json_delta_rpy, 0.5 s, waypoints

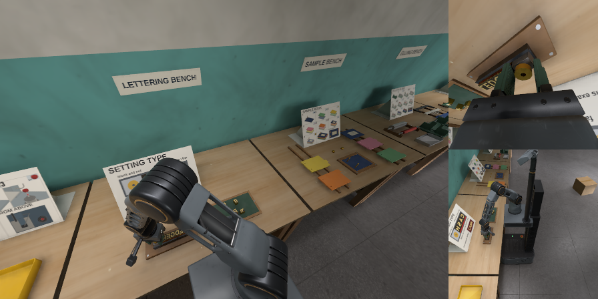R 349 304 74, 0 0 -100, 45 89 0, 36. Base. Camera 16 131 792, 68 -31 -66, -42 -91 0

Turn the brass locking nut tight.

{"arm": {"position": {"x": -0.3, "y": 0.0, "z": 0.2}, "rotation": {"roll": 0.5, "pitch": 0.2, "yaw": 54.1}}}
